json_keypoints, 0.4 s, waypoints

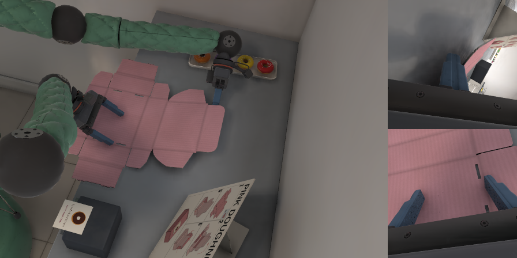R 662 198 818, 77 -8 -63, -11 -99 0, 99. L 963 298 837, -9 -83 -55, -6 -54 84, 0. Base. Camera 879 -498 1889, 2 56 -83, 99 8 8
{"right": {"points": [569.4, 208.7, 893.5, 668.5, 257.6, 817.9, 655.5, 139.4, 817.9]}, "left": {"points": [974.1, 397.7, 902.5, 962.5, 292.4, 845.2, 963.6, 303.3, 828.5]}, "base": [0.0, 0.0, 0.000]}

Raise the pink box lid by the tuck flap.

{"right": {"points": [570.2, 207.7, 887.9, 668.0, 257.0, 810.7, 654.9, 138.7, 810.4]}, "left": {"points": [942.3, 399.2, 988.9, 929.8, 294.8, 930.2, 931.1, 305.9, 913.6]}, "base": [0.0, -0.1, 0.000]}
